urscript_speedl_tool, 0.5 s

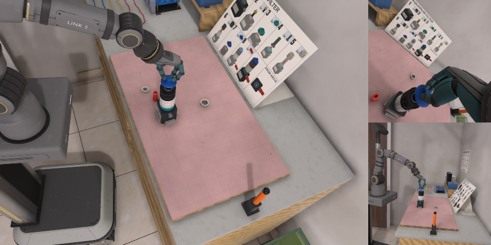R 13 638 573, 0 100 0, 98 0 22, 9, tips 13 27 104, 18 47 105, 3 51 105. Camera 856, 8 84 54, 100 -9 0

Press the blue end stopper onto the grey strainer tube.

speedl(in_tool([0.004, -0.001, 0.025, -0.02, 0.01, 0.00]), a=5)
rq_move(255)
set_thumb([0.000, 0.000, 0.000])
set_index([0.000, 0.000, 0.000])
set_middle([0.000, 0.000, 0.000])
